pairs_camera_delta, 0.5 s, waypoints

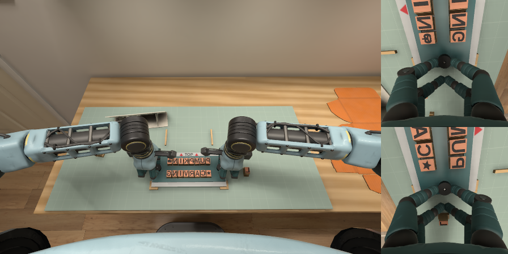R 121 137 609, 0 54 84, 7 -84 53, 19, tips 18 -17 130, 19 18 131, -19 6 127, -19 -6 127. L -132 136 610, 0 54 84, -7 84 -54, 19, tips 19 17 131, 19 -18 131, -19 -6 127, -19 7 127. Base. Head 0 57. Camera 1431, 0 -54 -84

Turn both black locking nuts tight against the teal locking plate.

R: position x=-12 y=+13 z=-9 rotation rx=+0.0 ry=+35.0 rz=+54.7 grip=-15 thumb thumb_x=+1 thumb_y=+10 thumb_z=-3 index index_x=+0 index_y=-18 index_z=-6 middle middle_x=+0 middle_y=-6 middle_z=-2 ring ring_x=+0 ring_y=+6 ring_z=-2 | L: position x=+12 y=-13 z=+9 rotation rx=-0.3 ry=+34.6 rz=+54.7 grip=-15 thumb thumb_x=+0 thumb_y=-11 thumb_z=-4 index index_x=+0 index_y=+17 index_z=-6 middle middle_x=+0 middle_y=+5 middle_z=-2 ring ring_x=+0 ring_y=-5 ring_z=-2
